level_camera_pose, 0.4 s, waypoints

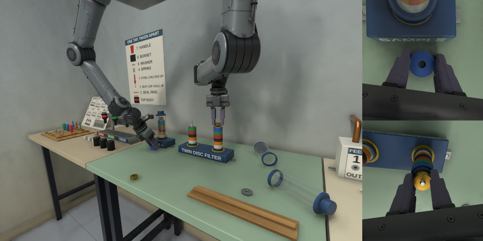R 158 164 764, 0 100 0, 93 0 -36, 26. L -159 307 904, 39 85 36, 68 0 -74, 39. Base. Camera 1130, -1 19 98, 100 4 0
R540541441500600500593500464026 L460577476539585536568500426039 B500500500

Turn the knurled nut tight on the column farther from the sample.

R540541441500600500593500463042 L464559475539585535566500425000
